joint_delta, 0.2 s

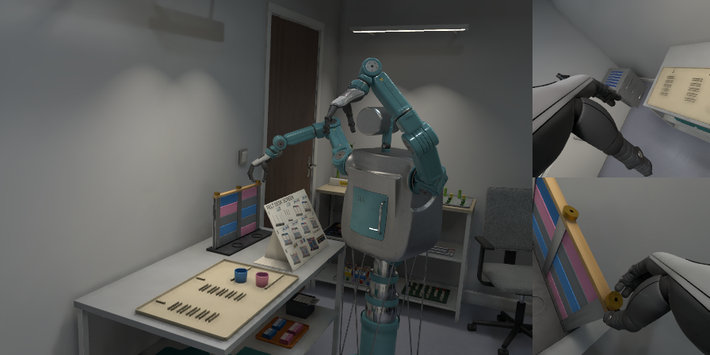R joints 51 131 -69 104 108 -34 11, 253 -671 283, 0 1 -100, 83 -55 -1, 36, tips 15 21 124, 21 72 125, 4 72 125. L joints 131 26 -62 70 79 -115 42, 478 184 624, 0 0 -100, -100 0 0, 96, tips 15 12 123, 21 -106 124, 4 -106 125. Torso joints 348. Base. Camera 1537 1370 750, -54 -82 -18, -84 54 4

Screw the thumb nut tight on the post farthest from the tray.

R636452466425599389212501t500499500i500500500m500501500 B500500500
